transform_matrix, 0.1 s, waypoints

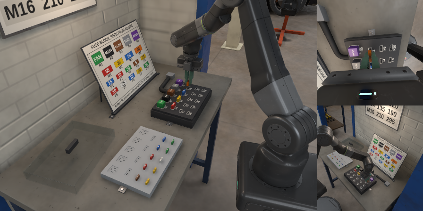R 427 -408 62, 0 0 -100, -98 18 0, 8. Base. Camera 279 631 653, 23 -79 -58, -96 -27 -1
matrix: -0.180 -0.984 0.002 0.427 -0.984 0.180 0.000 -0.408 -0.001 -0.002 -1.000 0.062; gripper: 0.008
base: 0.000 0.000 0.000

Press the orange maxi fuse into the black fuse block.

matrix: -0.186 -0.983 0.003 0.426 -0.983 0.186 -0.001 -0.407 0.001 -0.003 -1.000 0.061; gripper: 0.000
